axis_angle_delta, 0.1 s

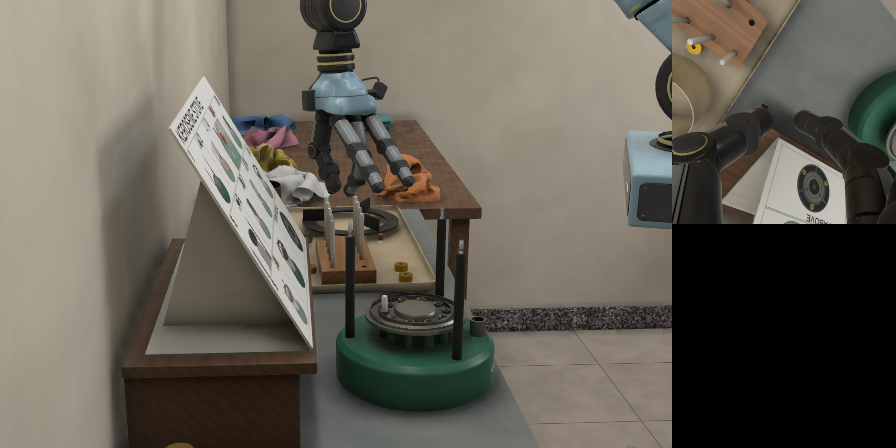R 617 197 1009, -7 5 -100, -80 60 8, 18, tips 0 -22 176, 30 125 157, 0 19 178, -30 125 156. Base. Camera 241 1598 1369, 25 -92 -29, -96 -27 0

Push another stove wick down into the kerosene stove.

position: 2.4 -4.7 -3.3; rotation: -0.07 -0.09 0.99 4.5; gripper: 1.8; thumb: 0.0 0.0 0.0; index: 0.0 0.0 0.0; middle: 0.0 0.0 0.0; ring: 0.0 0.0 0.1
base: 0.0 0.0 0.0
